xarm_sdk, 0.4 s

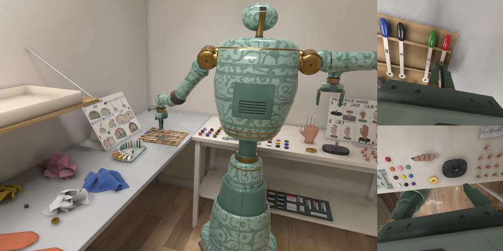R 319 -439 292, 0 0 -100, 0 -100 0, 110. L 342 606 23, 1 1 -100, 100 -6 1, 7. Base. Camera -1342 18 654, 92 21 -32, 23 -97 2
right.set_servo_cartesian([318.9, -438.9, 292.1, -180.0, 0.0, 0.0])
right.set_gripper_position(850)
left.set_servo_cartesian([341.7, 605.7, 23.5, 179.5, -0.6, 86.4])
left.set_gripper_position(55)
base.move(0.0, 0.0, 0.0)

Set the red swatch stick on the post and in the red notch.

right.set_servo_cartesian([318.8, -439.0, 292.0, -180.0, 0.0, 0.0])
left.set_servo_cartesian([341.6, 605.3, 27.1, 179.5, -0.6, 86.4])
left.set_gripper_position(32)
